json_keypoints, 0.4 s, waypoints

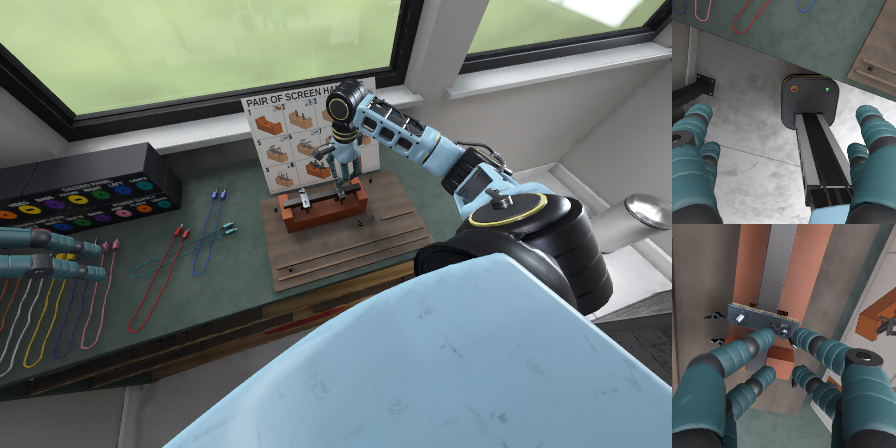R 474 -336 139, 0 0 -100, 100 -7 0, 13, tips 19 -15 131, 19 15 131, -19 15 131, -19 -15 131. L 360 199 379, 0 0 -100, 0 -100 0, 112, tips 19 66 131, 19 -66 131, -19 -66 131, -19 66 131. Base. Head -36 58. Camera 108 -41 629, 42 -31 -85, -59 -81 0
{"right": {"points": [474.5, -336.3, 259.4, 457.7, -335.2, 139.4, 491.1, -337.4, 139.4], "thumb": [18.7, -14.6, 130.8], "index": [18.6, 15.1, 131.3], "middle": [-18.6, 15.1, 131.2], "ring": [-18.6, -15.1, 131.0]}, "left": {"points": [360.7, 198.7, 499.4, 360.5, 132.8, 379.5, 360.4, 264.5, 379.4], "thumb": [18.5, 66.1, 131.0], "index": [18.6, -66.1, 131.1], "middle": [-18.6, -66.1, 131.1], "ring": [-18.6, 66.1, 131.0]}, "base": [0.0, 0.0, 0.000], "head": [-0.632, 1.019]}

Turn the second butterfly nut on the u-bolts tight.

{"right": {"points": [492.2, -326.4, 268.7, 483.9, -341.4, 148.8, 499.8, -311.8, 148.7], "thumb": [18.6, -14.8, 131.1], "index": [18.6, 15.1, 131.1], "middle": [-18.6, 14.7, 131.4], "ring": [-18.6, -15.3, 131.4]}, "left": {"points": [360.9, 198.8, 499.3, 360.7, 132.9, 379.3, 360.6, 264.6, 379.3]}}
